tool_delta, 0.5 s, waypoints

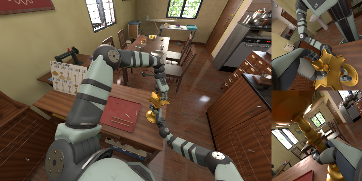R 118 593 400, -74 2 68, 68 -2 74, 0, tips 12 40 102, 17 43 106, 4 37 103, -10 38 102. L 147 433 368, -1 100 0, -42 0 91, 42, tips 13 -12 104, 20 -67 105, 5 -67 105, -8 -34 55. Base. Head 33 46. Camera 1548, 0 72 69, 100 0 0

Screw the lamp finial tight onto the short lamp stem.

R500500500500500500500t502513493i499485493m500498499r500500500 L500500500501500381501t500500500i500500500m500500500r500501499 B500500500
